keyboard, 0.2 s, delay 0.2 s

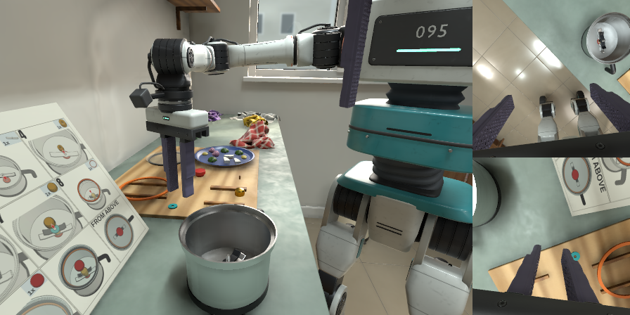R -115 246 499, 0 100 -1, -82 0 58, 35. L 185 33 265, 0 100 0, -75 0 66, 128. Base. Camera 334, 0 33 94, 100 -1 0

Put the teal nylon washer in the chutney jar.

R> a8 f9 w14
